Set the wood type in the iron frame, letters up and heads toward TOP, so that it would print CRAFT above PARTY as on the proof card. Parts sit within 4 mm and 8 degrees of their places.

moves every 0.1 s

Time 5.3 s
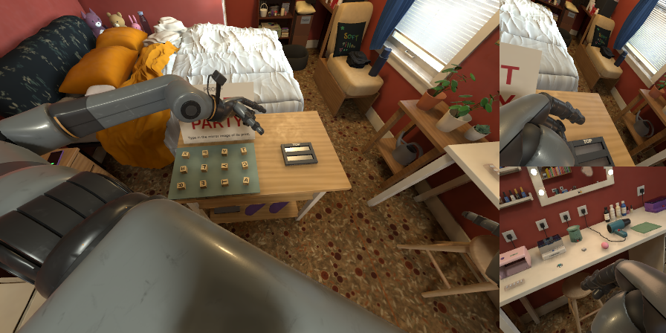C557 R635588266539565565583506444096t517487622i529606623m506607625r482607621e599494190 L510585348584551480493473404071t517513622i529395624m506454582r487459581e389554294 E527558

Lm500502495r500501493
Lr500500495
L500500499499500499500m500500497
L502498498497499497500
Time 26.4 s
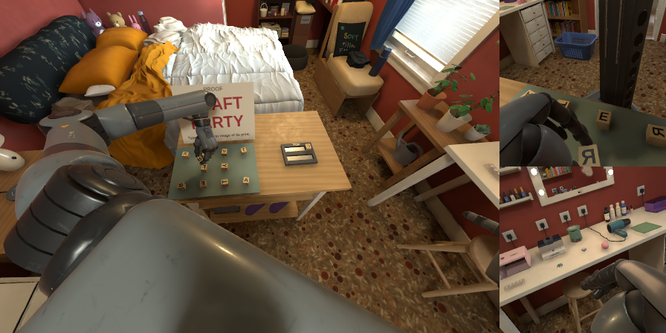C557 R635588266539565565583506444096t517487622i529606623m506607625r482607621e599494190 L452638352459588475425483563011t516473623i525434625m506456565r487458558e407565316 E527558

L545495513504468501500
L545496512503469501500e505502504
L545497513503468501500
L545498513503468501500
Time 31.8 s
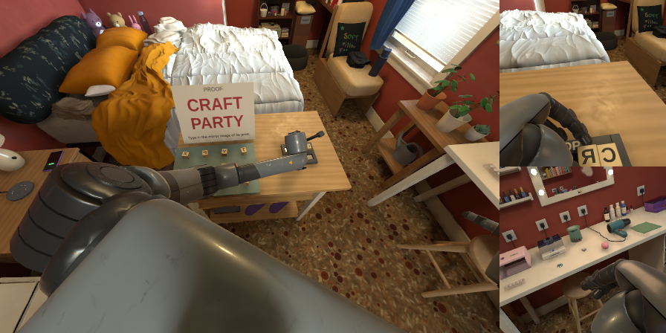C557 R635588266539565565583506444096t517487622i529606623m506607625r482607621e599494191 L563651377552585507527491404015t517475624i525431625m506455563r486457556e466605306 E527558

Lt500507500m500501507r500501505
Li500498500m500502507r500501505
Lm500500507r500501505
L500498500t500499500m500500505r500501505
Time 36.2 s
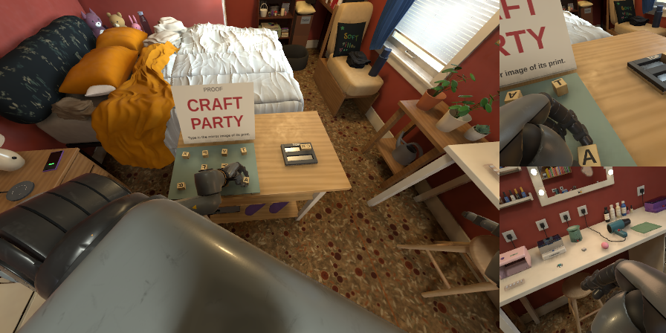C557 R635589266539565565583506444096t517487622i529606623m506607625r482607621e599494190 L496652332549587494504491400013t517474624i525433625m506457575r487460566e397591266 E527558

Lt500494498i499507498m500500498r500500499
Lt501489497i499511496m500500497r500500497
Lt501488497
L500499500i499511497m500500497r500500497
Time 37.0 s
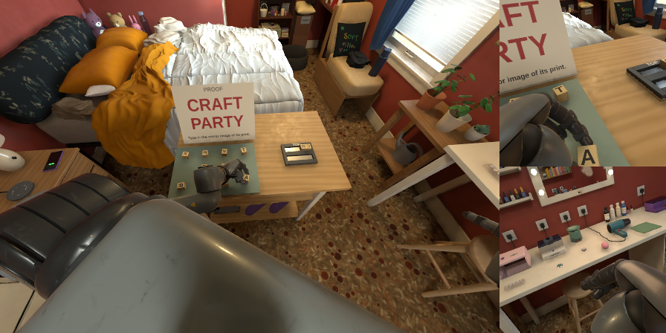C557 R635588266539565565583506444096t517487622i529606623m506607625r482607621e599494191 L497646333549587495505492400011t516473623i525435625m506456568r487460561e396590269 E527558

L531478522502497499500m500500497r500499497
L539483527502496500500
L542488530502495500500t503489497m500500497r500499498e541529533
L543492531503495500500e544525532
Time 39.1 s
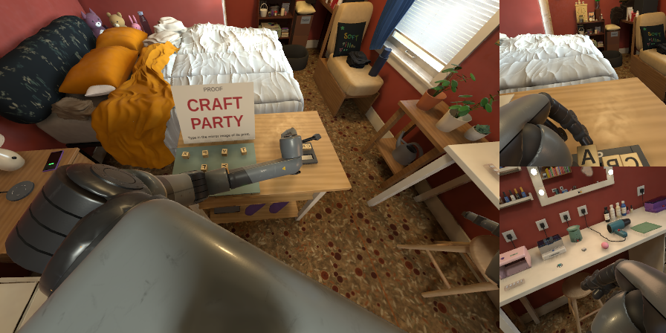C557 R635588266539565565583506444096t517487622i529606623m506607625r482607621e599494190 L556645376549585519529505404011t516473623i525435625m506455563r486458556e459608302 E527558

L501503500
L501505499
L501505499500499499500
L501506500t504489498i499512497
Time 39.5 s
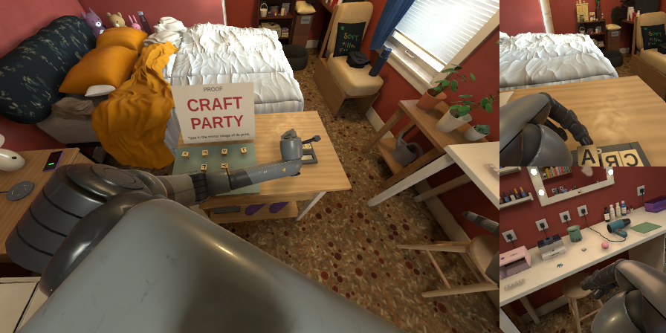C557 R635588266539565565583506444096t517487622i529606623m506607625r482607621e599494190 L556647375549585519530504405011t516473623i525434625m506455563r486458556e460608302 E527558

L502506500
L501505500
L500504500
L500503499
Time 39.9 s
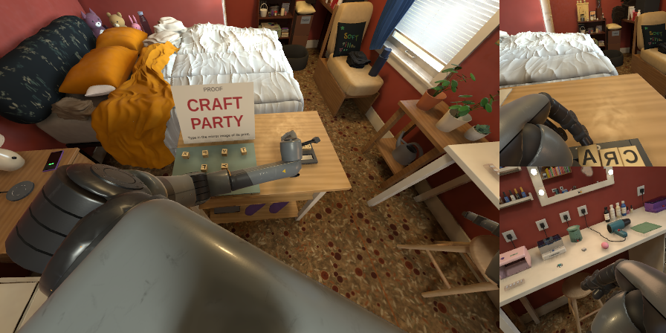C557 R635588266539565565583506444096t517487622i529606623m506607625r482607621e599494190 L556649375549585519530504405012t518473624i525435625m506455563r486458556e460608301 E527558

L501502497
L501502498498500500500
L501502500496500500500
L501503502492500500500
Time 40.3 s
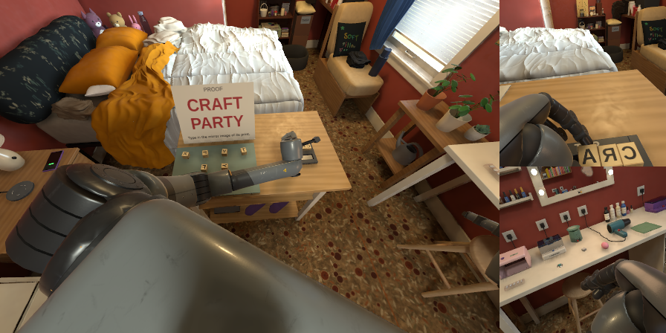C557 R635588266539565565583506444096t517487622i529606623m506607625r482607621e599494190 L557650375549586516530500404011t518473624i525434625m506455563r486458556e461608301 E527558

L501503503490500499500
L501503503492500499500
L501502501
hold
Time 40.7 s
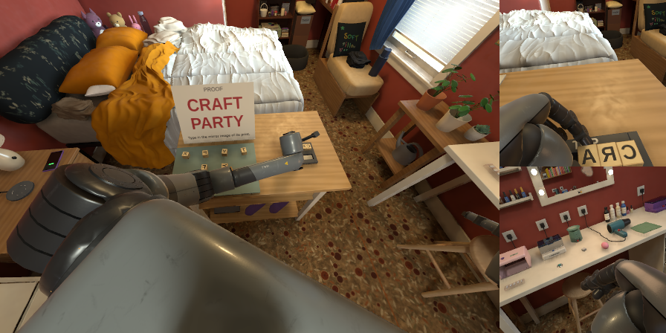C557 R635588266539565565583506444096t517487622i529606623m506607625r482607621e599494190 L557651376550586508530491405011t517473624i525434625m506455563r486458556e463607303 E527558

L501500500
hold
hold
Lt502490497i499511496
Lt501496499i500505499
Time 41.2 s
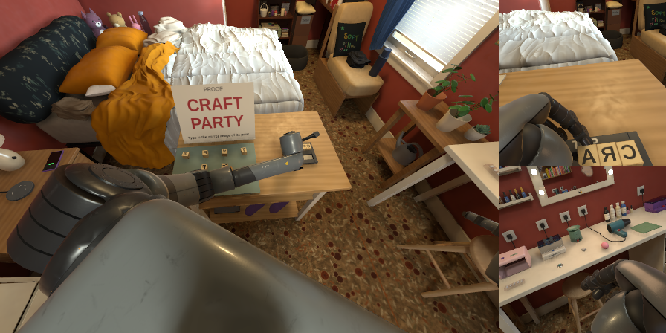C557 R635588266539565565583506444096t517487622i529606623m506607625r482607621e599494190 L557651376550586508530491405011t517473623i525434625m506455563r486458556e463607303 E527558

Lt501500500i500499500
Lt500501500
Lt500502500i500498500
Lt500502500i500498500
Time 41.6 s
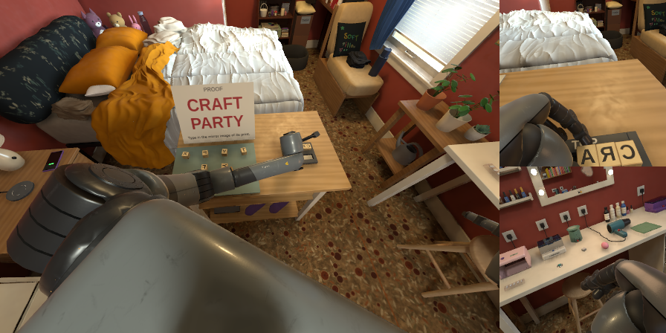C557 R635588266539565565583506444096t517487622i529606623m506607625r482607621e599494191 L558651376550586508530491405015t517475623i525432625m506455563r486458556e463607303 E527558

Lt500504500i500496500
Lt500504500i500496500m500501505r500501504
Lm500502507r500502506
Lm500501509r500502507
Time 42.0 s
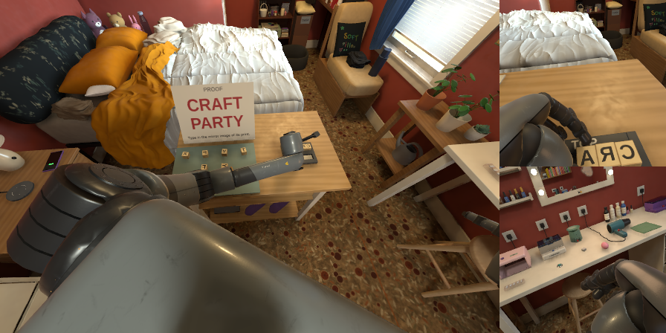C557 R635588266539565565583506444096t517487622i529606623m506607625r482607621e599494191 L558651376550586508530491405019t517479623i526428625m506457569r487459561e463607303 E527558

Lr500501506
L499494500m500499504r500500504e498498504
L499486500
L489481498r500500501
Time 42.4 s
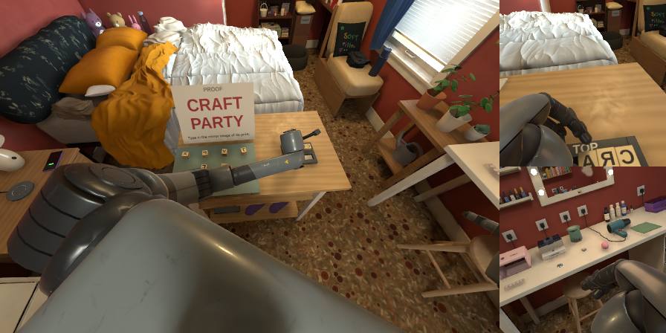C557 R635589266539565565583506444096t517487622i529606623m506607625r482607621e599494190 L557647376550586508530491405020t517479623i526428625m506456574r487460566e462607303 E527558

L475479494499501500500m500500501r500500501
L461482491
L451486488500502500500e453504488
L446491487500502500500e447501484
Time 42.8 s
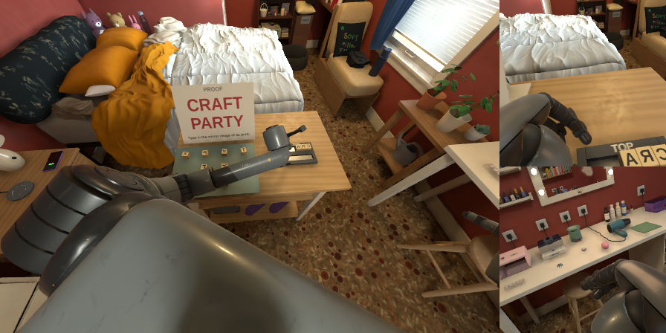C557 R635589266539565565583507444096t517487622i529606623m506607625r482607621e599494191 L542641372550586507528491404020t517479623i526428625m506456575r487460567e447609300 E527558

L445494487500502499500e447498481
L445496487500503500500
L444496486500503500500
L445497486
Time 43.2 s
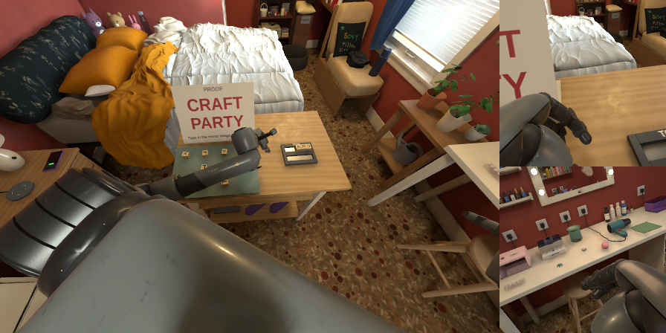C557 R635588266539565565583507444096t517487622i529606623m506607625r482607621e599494190 L516638366551586505524491403020t517479623i526428625m506456575r487460567e425606291 E527558

L445499487499502500500
L445500487499502500500e452476472
L445500487500502500500e454471470
L445501487500502500500e458469468
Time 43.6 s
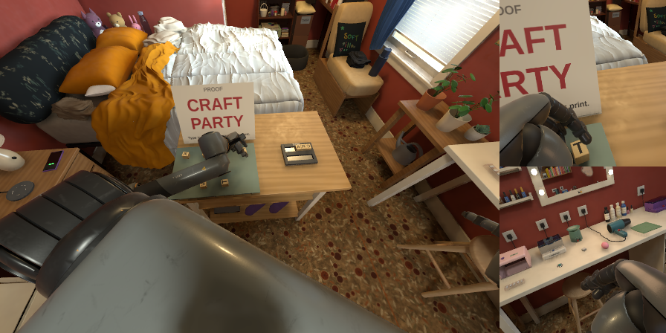C557 R635589266539565565583506444096t517487622i529606623m506607625r482607621e599494190 L492638360551586503521491403020t517479623i526428625m506456575r487460567e405597279 E527558

L445502487500502500500e462466467
L445503486500502499500
L445503486500502499500
L445505487500502500500
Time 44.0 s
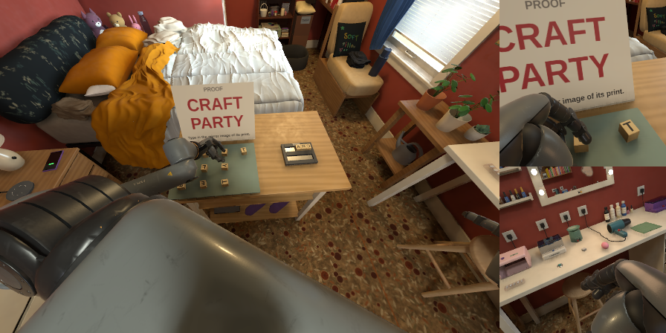C557 R635588266539565565583506444096t517487622i529606623m506607625r482607621e599494191 L469638354552585502518491402020t517479623i526428625m506456575r487460567e390581264 E527558

L446506487500502500500
L449508488500502500500
L455510489
L466512492500501500500
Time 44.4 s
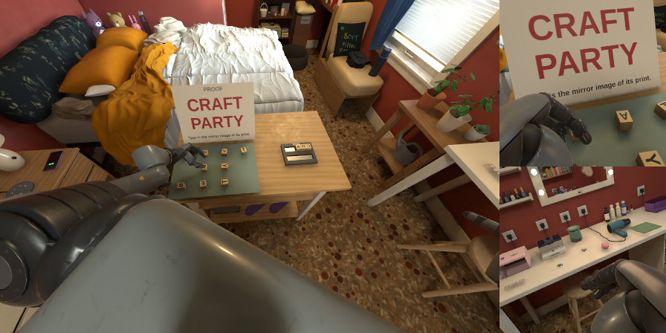C557 R635588266539565565583506444096t517487622i529606623m506607625r482607621e599494191 L450641350553585500515491402020t517479623i526428625m506456575r487460567e384566254 E527558

L479512495
L490508498
L497504499
hold
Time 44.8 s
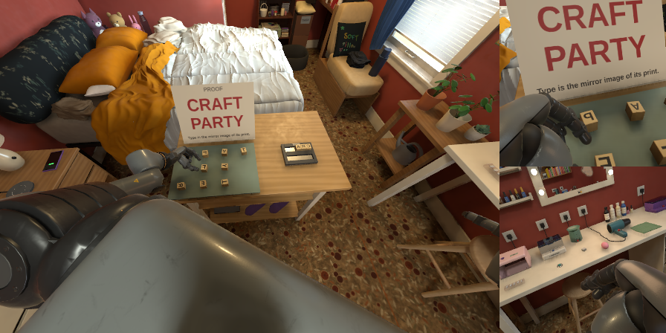C557 R635588266539565565583506444096t517487622i529606623m506607625r482607621e599494190 L444645348553585500514491401020t517479623i526428625m506456575r487460567e383564253 E527558

hold
L504504500
L508509500t500502500i500499499
L510512499500501501500
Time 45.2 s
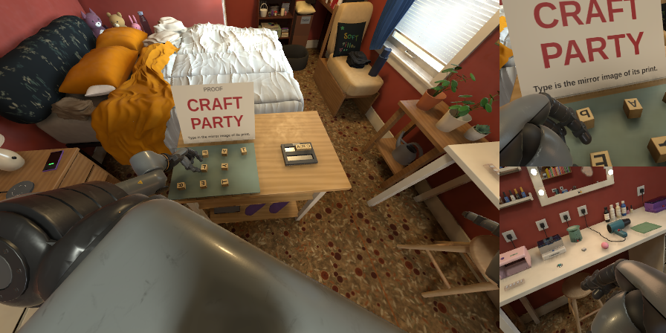C557 R635588266539565565583506444096t517487622i529606623m506607625r482607621e599494191 L446647348552585500514491401021t517480623i526427625m506456575r487460567e384567253 E527558

L511511499i500499500
L508509499
L505506500
L503503500
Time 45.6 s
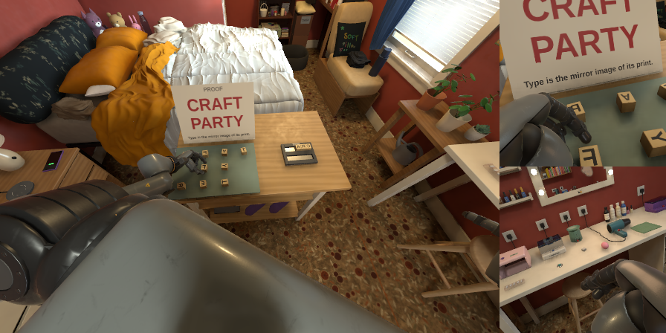C557 R635588266539565565583506444096t517487622i529606623m506607625r482607621e599494191 L449651348552586499513491401023t517481623i526427625m506456575r487460567e386572253 E527558

hold
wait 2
Lt500495500i499506500
hold
Lt500495500i499506500
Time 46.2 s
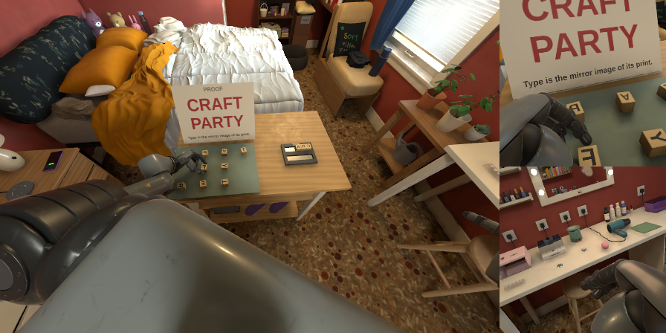C557 R635588266539565565583506444096t517487622i529606623m506607625r482607621e599494191 L449651348552586499514491401017t517478623i526431625m506456575r487460567e386573253 E527558

Lt500496500i499506500
Lt500496500i499506500
Lt500501500i500502499
Lt501496499i500505498m500500499r500500499
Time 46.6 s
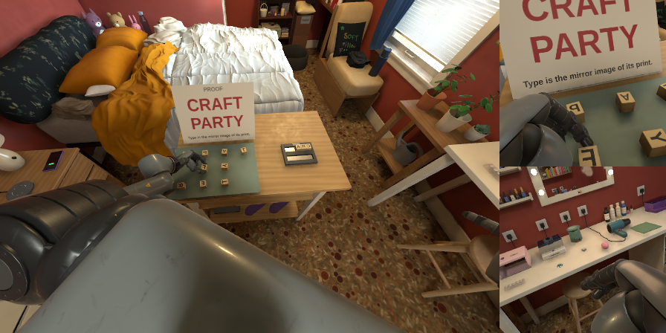C557 R635588266539565565583506444096t517487622i529606623m506607625r482607621e599494191 L449651348552586499514491401013t516476624i525435626m506456575r487460567e386573253 E527558

Lt501491498i499509497m500500497r500500497
Lt501487497i499511497
Lm500500497r500500497
L500496500i499512497m500500497r500500497
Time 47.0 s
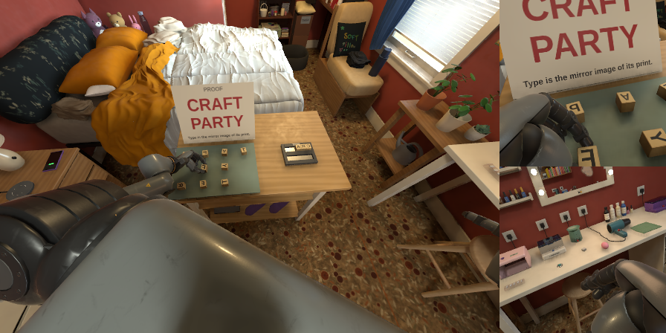C557 R635588266539565565583506444096t517487622i529606623m506607625r482607621e599494191 L449651348552586499514491401011t516474623i525436625m506456572r487460564e386573253 E527558

L500488500t503489498m500500497r500500497
L507481502501499500500m500500497r500500497e497492502
L520477506m500500497r500500497e500501505
L535478510501499500500e505516510
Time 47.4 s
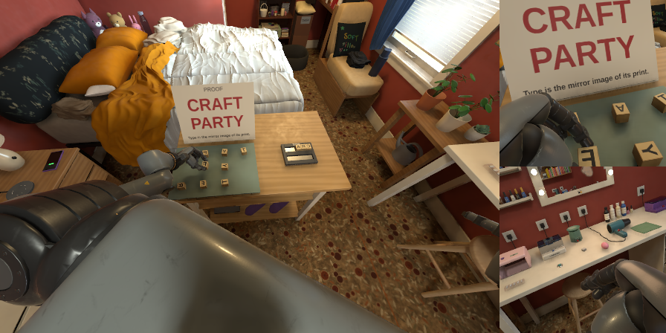C557 R635588266539565565583506444096t517487622i529606623m506607625r482607621e599494191 L453644349552586501514492401012t516475623i525436625m506456568r487460560e385571254 E527558

L547482513502498500500i499511496m500500497r500499498e512530517
L552488514502498500500e518538522
L554491515502498499500e523540526
L555494515502498500500m500499498r500499499
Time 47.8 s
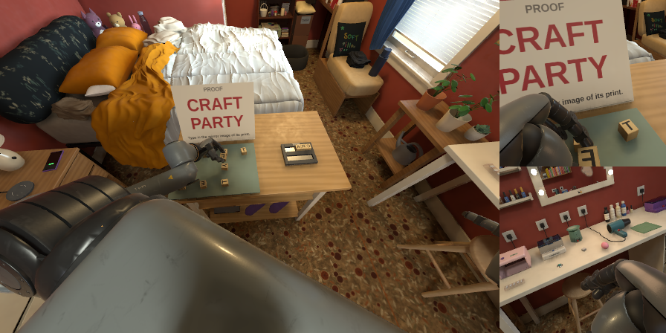C557 R635588266539565565583506444096t517487622i529606623m506607625r482607621e599494190 L474638355552585505518494402012t516475623i525437625m506456565r487459558e393586262 E527558

L555495514502498500500
L555497514502498500500
L554498514502498500500
L554499514502498500500e541526530
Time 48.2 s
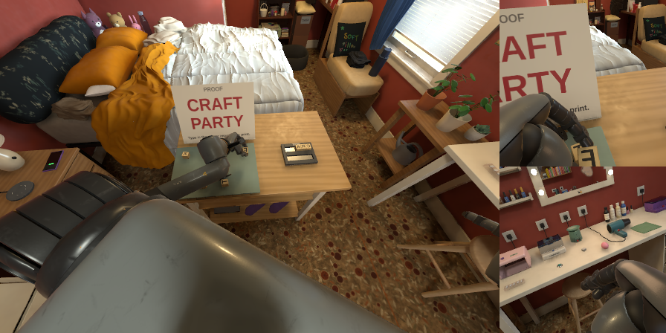C557 R635588266539565565583506444096t517487622i529606623m506607625r482607621e599494191 L495637360552585508521497402012t516475623i525437625m506455564r487458557e409602275 E527558

L554501514502499500500e543522529
L554502514503498499500e546519526
L554503514
L554504514502498500500
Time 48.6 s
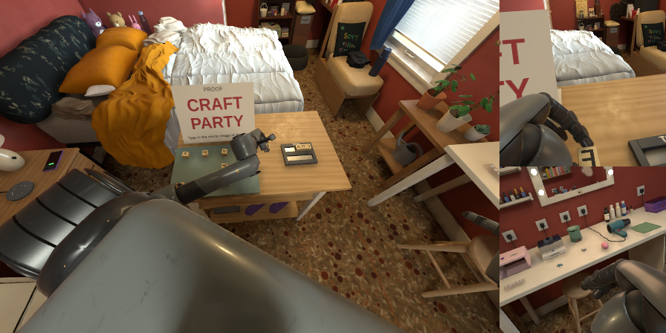C557 R635588266539565565582506444096t517487622i529606623m506607625r482607621e599494190 L521638367552585513524500403012t516475623i525437625m506455564r487458557e428610287 E527558

L554505514502498500500
L551507513503498500500
L545509512502498500500e541500516
L535511509502498500500e532498512
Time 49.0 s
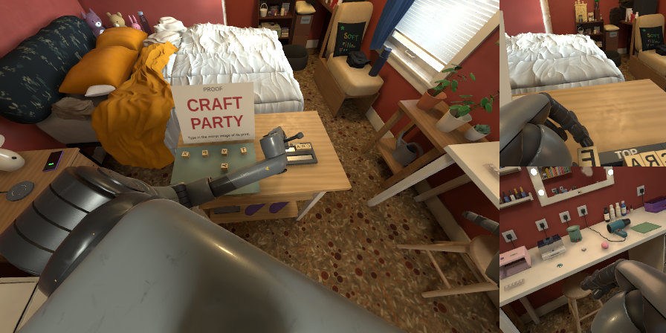C557 R635588266539565565582506444096t517487622i529606623m506607625r482607621e599494190 L541641373551584517526503404012t516475623i525437625m506455564r487458557e449612294 E527558

L522511506e521498506
L511509503e510499502
hold
hold
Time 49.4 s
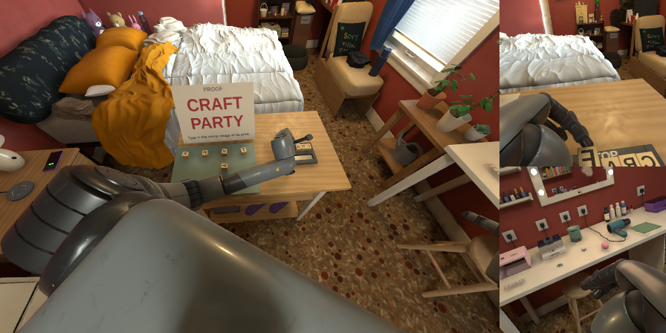C557 R635588266539565565583506444096t517487622i529606623m506607625r482607621e599494190 L550644375551584519528504404012t516475623i525437625m506455564r487458557e455611296 E527558

hold
hold
L500501500
L500503500
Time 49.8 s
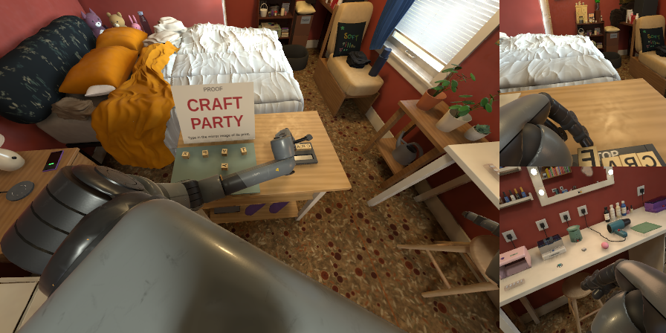C557 R635588266539565565583506444096t517487622i529606623m506607625r482607621e599494190 L550645375551584519528504404012t516475623i525437625m506455564r487458557e455611296 E527558

L501505500499500500500
L501505500t503488497r500499499
L501505501499499500500
L501506501498499500500
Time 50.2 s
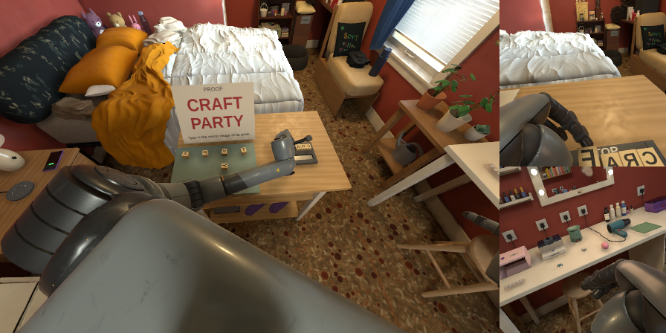C557 R635588266539565565583506444096t517487622i529606623m506607625r482607621e599494190 L550647375551584518529503404012t516474623i525436625m506455564r486457556e456611296 E527558

L501505500
L501504500
L500504500
L500503499
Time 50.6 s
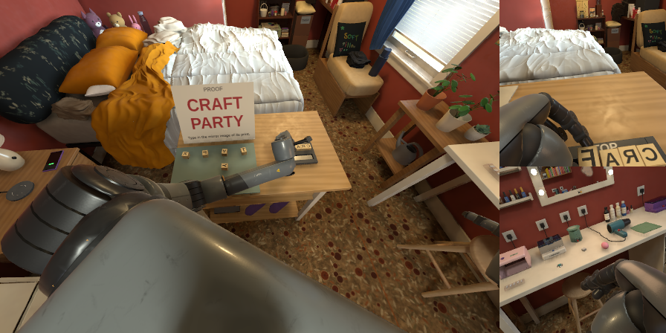C557 R635588266539565565583506444096t517487622i529606623m506607625r482607621e599494190 L550649375551585517529502404012t516474623i525436625m506455564r486457556e457611296 E527558

L500502498
L500502499497500500500
L501503501494500499500
L501503503492500499500
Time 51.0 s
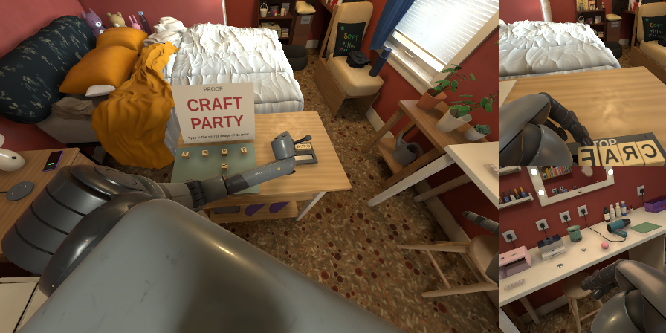C557 R635588266539565565583506444096t517487622i529606623m506607625r482607621e599494190 L551651375551585512529496404012t516474623i525436625m506455564r486457556e457611296 E527558

L502503504490500499500
L502502502493501499500
L501501501497501500500
hold
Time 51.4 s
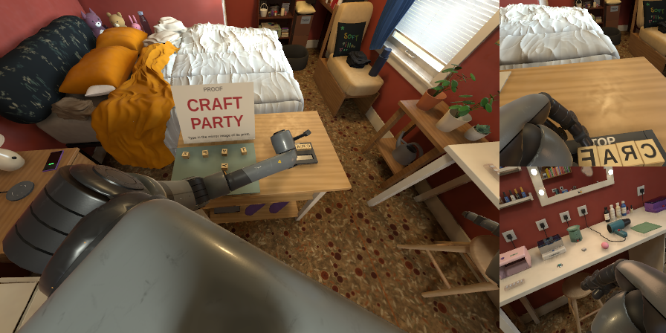C557 R635588266539565565583506444096t517487622i529606623m506607625r482607621e599494191 L551651376552585504528488405012t516474623i525436625m506455564r486457556e459610298 E527558

hold
Lt502491498i499509497
Lt501496499i500504499
Lt500501500i500499500
Lt500501500i500499500
Lt500502500i500498500
Lt500502500i500498500
Lt500504500i500494500m500500501r500501501
